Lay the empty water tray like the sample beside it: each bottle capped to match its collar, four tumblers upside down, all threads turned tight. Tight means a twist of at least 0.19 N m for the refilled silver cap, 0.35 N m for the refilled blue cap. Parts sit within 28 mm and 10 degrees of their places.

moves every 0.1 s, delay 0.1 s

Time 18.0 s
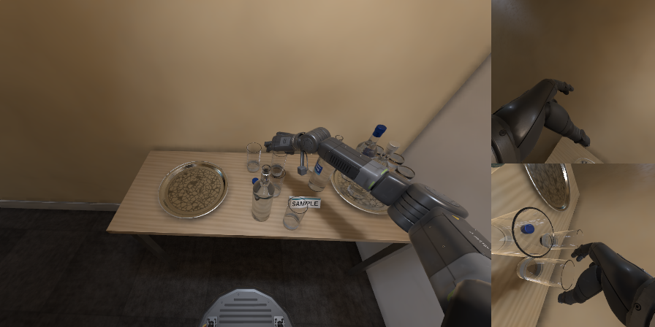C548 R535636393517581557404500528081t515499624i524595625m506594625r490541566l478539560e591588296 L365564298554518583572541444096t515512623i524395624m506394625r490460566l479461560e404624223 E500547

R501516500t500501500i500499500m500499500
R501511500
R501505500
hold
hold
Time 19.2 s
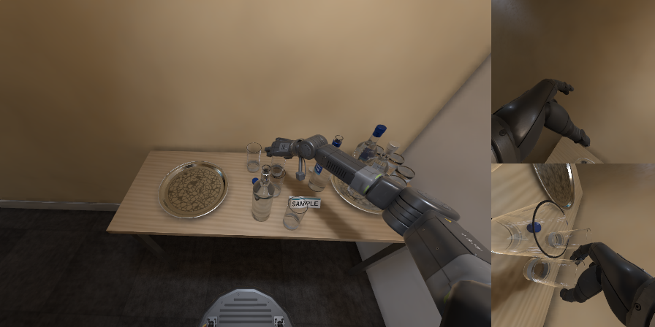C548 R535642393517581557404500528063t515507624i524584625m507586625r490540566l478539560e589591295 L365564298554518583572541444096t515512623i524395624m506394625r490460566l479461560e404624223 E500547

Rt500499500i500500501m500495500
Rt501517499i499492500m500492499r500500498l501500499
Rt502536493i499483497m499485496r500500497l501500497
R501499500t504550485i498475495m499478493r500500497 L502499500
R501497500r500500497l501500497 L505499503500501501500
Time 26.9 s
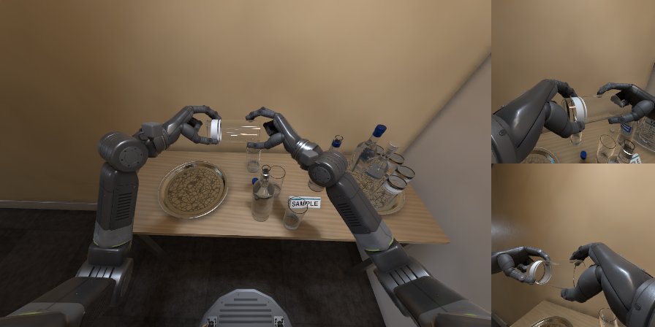C548 R501579354412535532502436577061t513507624i523582625m506583625r490543556l478542551e585618267 L476577352577558527499544410052t515486625i525420625m507418625r490460558l479460552e416621272 E500547

Rt501496499i500506500m500505500r500499501l500499501
Rt502492499i501511500m500510500r500499502l501498503
Rt502487499i501514500m500514500r500498506l501498505 Lr499499499l500499499
Rt501488500i501514500m500515500r500499504
Rt500494501i500508500m500509500r500499507 Lt507452482r500499499
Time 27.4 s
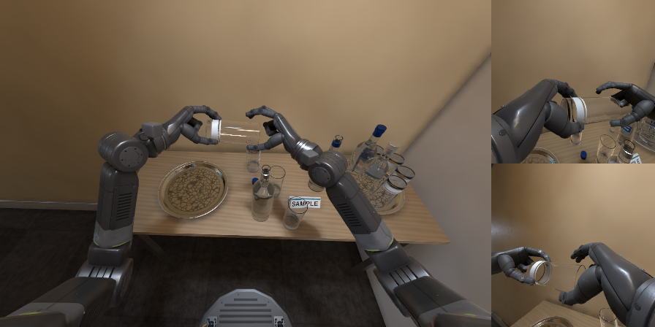C548 R501579354412535532502436577081t515498624i523594626m506594626r490542558l479540554e585618267 L476577353577558527499544410052t513486624i525421625m507418625r490459557l478458551e416621272 E500547

Ri500501500m500502500r500499505l500500502
Rt500502501r500499503
Rr500500502l500500502
Rr500500501 Lt509452482i496525494r499499500
Rl500500502
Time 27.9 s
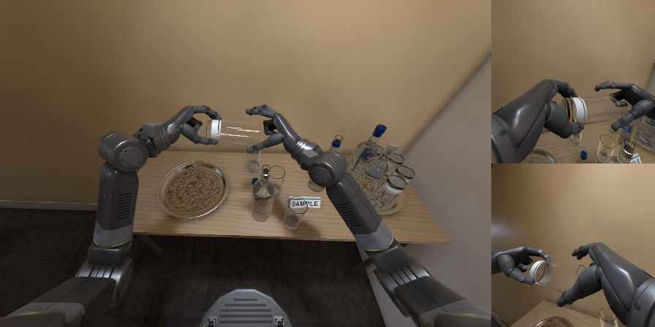C548 R501579354412535532502436577093t515492624i524601626m506601626r490540565l478539558e585618267 L476577353577558527498545410051t513486624i525421625m507418625r490458556l478458551e416621272 E500547

hold
hold
R501499499
R504499499
R510500499
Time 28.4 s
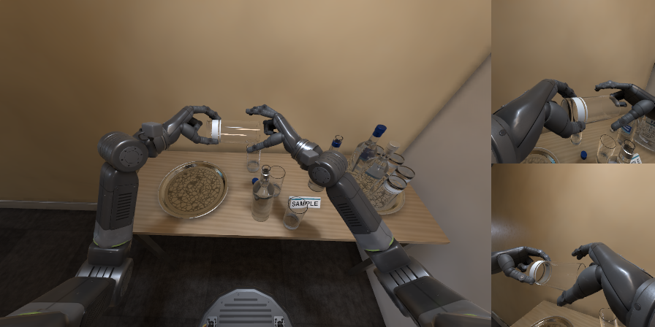C548 R501579354412535532502436577093t515493625i524601626m506601626r490540566l478539559e585618267 L476577353577558527498545410052t516486625i523420625m506418625r489457556l478458551e416621272 E500547

R520501499500500499500 L497499499
R526502500501499497500 L493499499500500501500
R523503501503498492500 L486502500500500505500
R517505502504497487500 L479505502500500509500
R511506502505496484500 L476510504499500513500t504452482m500523494
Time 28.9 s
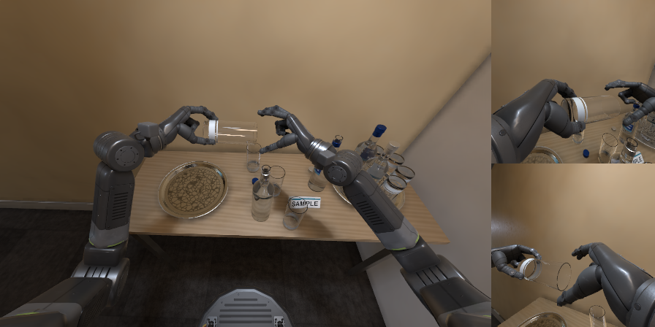C548 R511580354414540532498434576093t515493625i524601626m506601626r490540566l478539559e598610266 L472578353575560527497544410052t517486625i523420625m506418625r489457556l478458551e413620271 E500547

R507506503505496483500 L477513505499500516500
R505507503505496483500 L478514505500500518500
R505507502505496483500 L478514505500500518500
R506507502506496482500 L478515505499500518500
R506507502506496482500 L478515505499500518500
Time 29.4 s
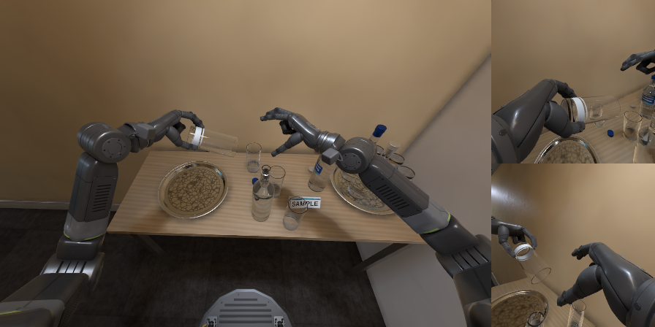C548 R516585356427562530472433569093t515493625i524601626m506601626r490540566l478539559e609596271 L460586356554580527484541410052t516486625i523421625m506418625r489457556l478458551e402613273 E500547

R505507502505496483500 L479514505500500518500e488490503
R505507502505496483500 L479515505500500518500
R505508502506496482500 L479516506500500518500
R505508502506497482500 L479517506500501518500
R505510503505497483500 L479519507499501518500
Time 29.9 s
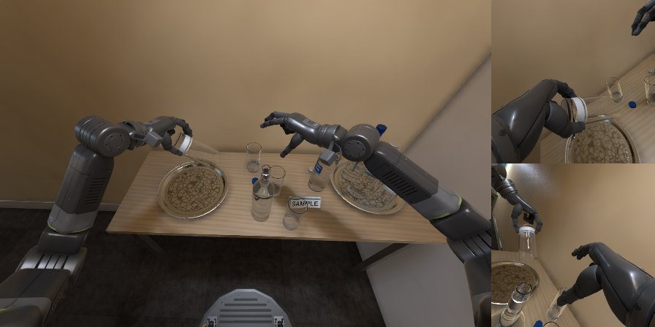C548 R520590357449579533445440559093t515493625i524601626m506601626r490540566l478539559e612588275 L447596359524593526471533410052t516486625i523421625m506418625r489457556l478458551e394607274 E500547

R505512504505496483500 L479521508500500518500
R505514505506496483500 L479524509500500518500
R505515505506496482500 L479525509500500518500
R505516504505496482500 L479524509500500518500
R505515505505496483500 L479524509500500518500
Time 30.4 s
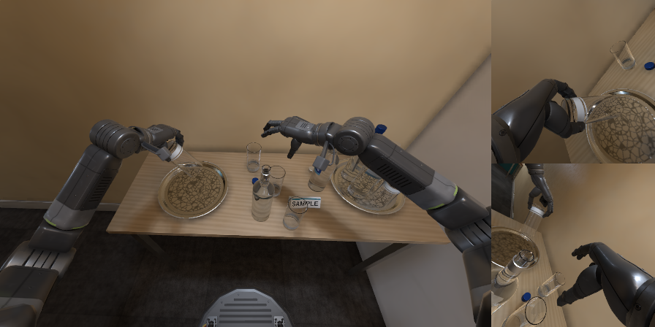C548 R523598360474589539425456549093t515493625i524601626m506601626r490540566l478539559e610585280 L434609365492596525461521410052t516486625i523420625m506418625r489457556l478458551e390604273 E500547

R505516505506496483500 L480524509499500518500
R505516505506496483500 L480525509499500518500
R505516505506496483500 L481524509500500518500
R506516505506497483500 L482522508500500517500t503452482
R506516505505497483500 L487516506500500512500
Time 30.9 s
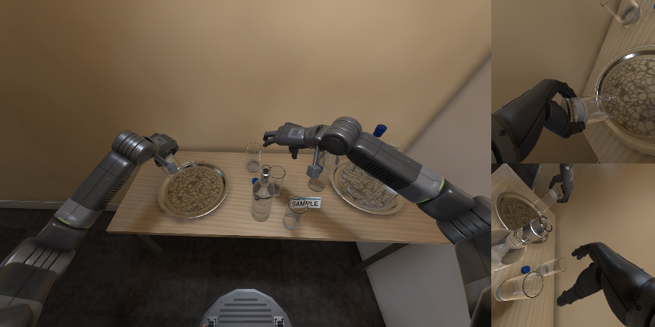C548 R527607364500589547411479540093t515493625i524601626m506601626r490540566l478539559e608583284 L422623370460588524457506410052t516486625i523420625m506418625r489457556l478458551e390603274 E500547

R505515504504497484500 L492509503500500508500
R503511503504497488500 L496504500
R502507501503498493500
R501502500501499496500
R501500499 L501497499
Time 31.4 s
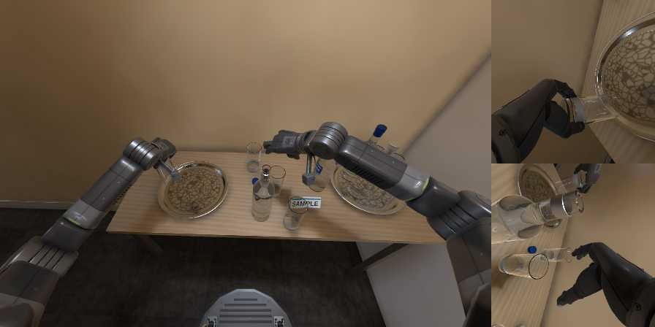C548 R530615367518583553406499534093t515493625i524601626m506601626r490540566l478539559e605583287 L417628372449582524457499410052t515486625i523420625m506418625r489457556l478458551e391603274 E500547

hold
hold
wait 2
R500498498
L501497499
hold
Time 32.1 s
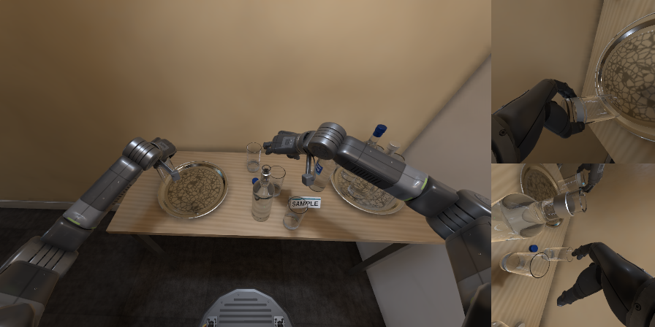C548 R530615366519582553406500534093t515493625i524601626m506601626r490540566l478539559e605583287 L417628372449582524457500410052t515486625i523420625m506418625r489457556l478458551e391603274 E500547

hold
L501498499
hold
L501500499
L501504498501500501500
L501511497
L501520497502500501500
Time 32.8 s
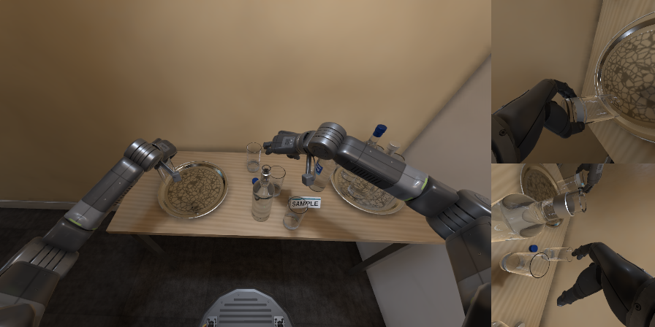C548 R530615367519582553406500534093t515493625i524601626m506601626r490540566l478539559e605583287 L417630372448582525457500410052t515486625i523420625m506418625r489457556l478458551e391604274 E500547

L501524497
L501521498
L501514499
L501508499
L501503499
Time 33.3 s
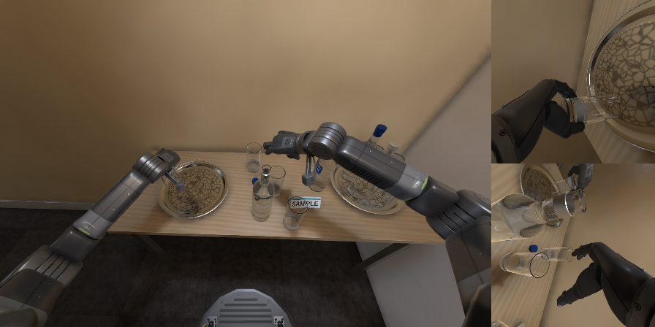C548 R530615367519582553406500534093t515493625i524601626m506601626r490540566l478539559e605583287 L418641372448581526457501410052t515486625i523420625m506418625r489457556l478458551e393607271 E500547

hold
L500498499
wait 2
R500500496500498500500 Lt502474495i499513499m500512498
R499502493500496501500 Lt501500500i500501500m500501500
R498507491500492501500 Lt500501500i500499500m500499500
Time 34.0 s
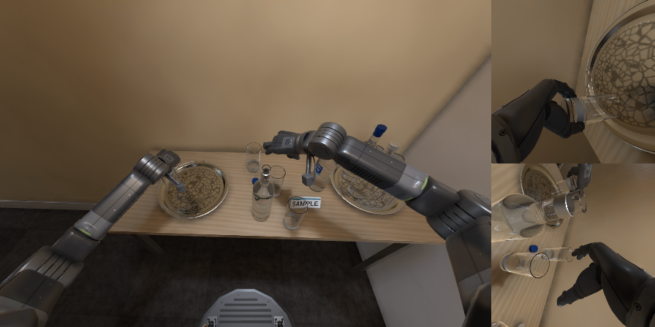C548 R530615366519582554406500533093t515493625i524601626m506601626r490540566l478539559e605583287 L418641372448581526457501410052t515486625i523420625m506418625r489457556l478458551e393608270 E500547

R498514490500489500500 Lt499501500i500499500m500499500
R498523493500488500500 Lt499501500i500498500m500498500
R497528496500489500500 Lt499501500i499497500m500498500
R498523499500491500500 L500497499t500509499i500492500m500492500r500501502l501502502
R498515500500495500500 L500494499t500511499i500487500m500487500r500502506l500501502
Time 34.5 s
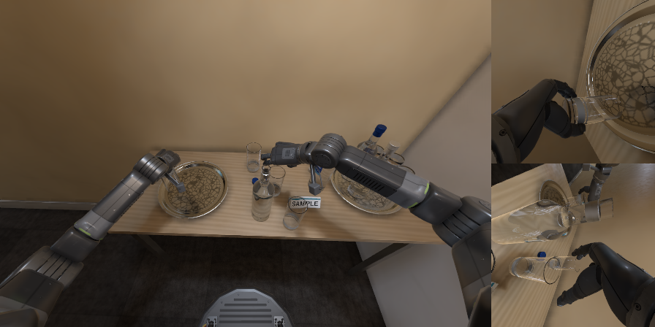C548 R528625363508582556401500515093t515493625i524601626m506601626r490540566l478539559e607585284 L418641372448581526457501410059t515490625i524417625m507415625r489457556l478458551e393608271 E500547

R499507500500498500500 L500485499t500513500i500485500m500485500r500501505l500501504
L500476498t500507500i500492500m500491500l500501503
L500470499i500499499m500498499r500500502l501502504
L500469499i500503500m500503500r500500502l501501503
R501499499 L500475499t500499500i500501500m500504500l501501504
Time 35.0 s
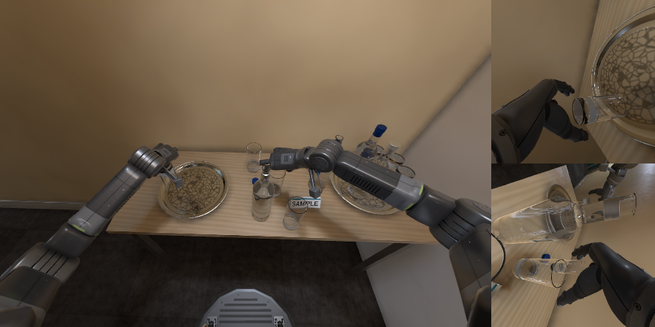C548 R527629363506583556401500510093t515493625i524601626m506601626r490540566l478539559e606586284 L418632372448581526457501410087t515504624i523402626m507400625r490459562l478460556e391605272 E500547

L500484499r500500502l500500502
L500492499l500500502
hold
Lr500501501
hold
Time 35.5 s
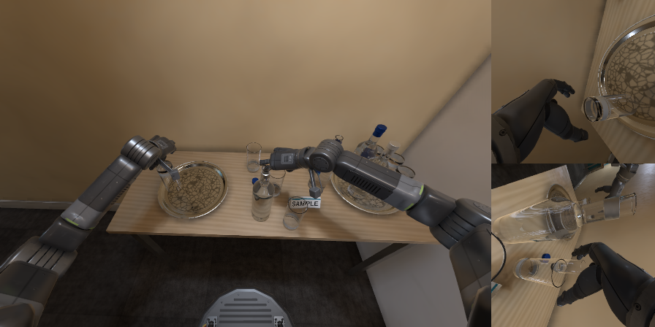C548 R528629363506583556401500510093t515493625i524601626m506601626r490540566l478539559e606586284 L417625372448581526457501410084t515503624i523403626m507403625r490460566l478461560e390603274 E500547

Lr500501501
hold
L501500499
hold
L500500499
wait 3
R500505499t500504500i500496500m500496500
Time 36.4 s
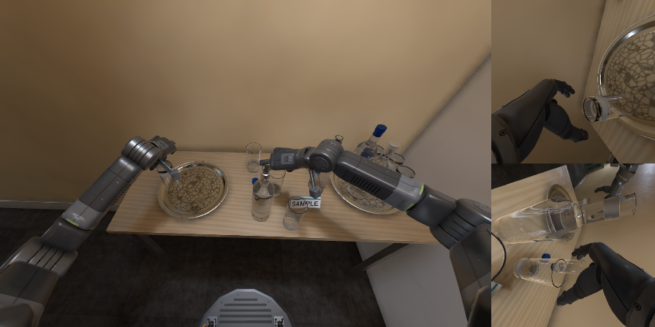C548 R528629363506583556401500510093t515493625i524601626m506601626r490540566l478539559e606586284 L417625372448581526457501410084t515503624i523403626m507403625r490460566l478461560e390603274 E500547

R500512499
R500521499i500496500m500496500
R500525499t500503500i500496500m500496500
R500522499t500504500m500496500
R500516498t500511501i500496501m500495500r500500499l501500499
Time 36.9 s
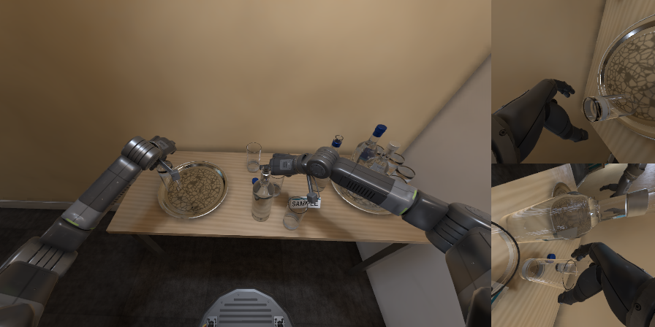C548 R528637363506583556401500510083t515498625i524595626m506596626r490540566l478539559e605589283 L417625372448581526457501410084t515503624i523403626m507403625r490460566l478461560e390603274 E500547

R500508499t500500499i500499500m500499500r499500500l501500500
Rt500506500i500497500m500496500r500500499
Rt501519499i499490500m500489499r500500497l500500498
Rt500498500i500501500m500501500r500500501l500500501
Rt500496499i500502499m500499500r500500501l500500501 Lt500503500i500498500m500497500
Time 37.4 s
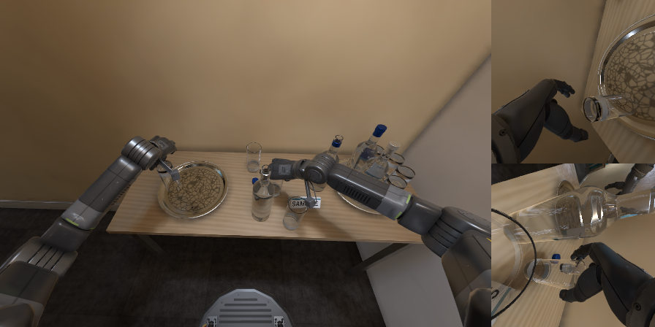C548 R528642363506583556401500510065t515508625i523589626m506588625r490540565l479539559e604591282 L417625372448581526457501410084t515503624i523403626m507403625r490460566l478461560e390603274 E500547

Rt500506499i500499499m500495499l500500501 Li500497500
Rt501530496i499486500m500483498r500500498l500500498 Li500498500
Rt503546489i499478499m500477495r500500497l501500497
Rt504546486i499478498m499475494r500500497
Rt504547484i499476496m499473492r500500497l501501497
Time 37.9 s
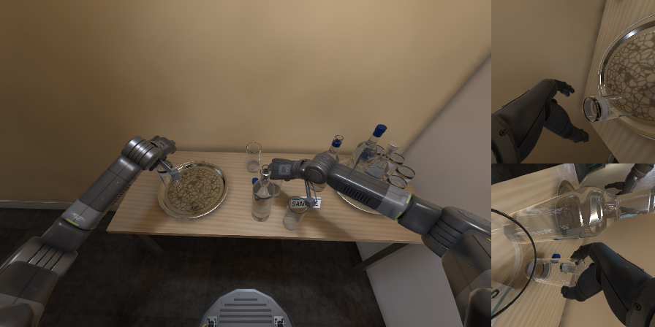C548 R528642363506583556401500510057t515513624i523585626m506585625r490540564l479539558e604591282 L417625372448581526457501410090t515506624i524401625m507401625r490460566l478461560e390603274 E500547

Rm500472492r500500497 L501498499
R500496499r500500497l500500498 L502495499501501498500
R500492499i498476496r500500497l500500498 L504491497501501495500
R499483499500500502500 L507485495502502491500
R498475499499500504500r500501497l500501498 L510480493503502487500
